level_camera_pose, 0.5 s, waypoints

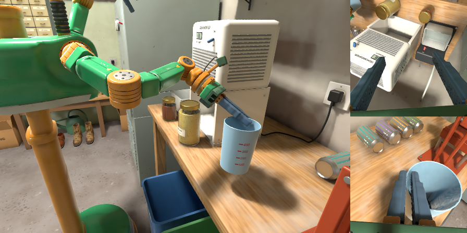R 191 227 475, 73 52 -44, -47 -9 -88, 7. L -168 -94 924, 49 85 -18, -44 42 79, 80. Camera 418, 0 41 91, 100 0 0
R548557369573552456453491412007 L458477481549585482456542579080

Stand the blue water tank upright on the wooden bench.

R553571358566551445440492420000
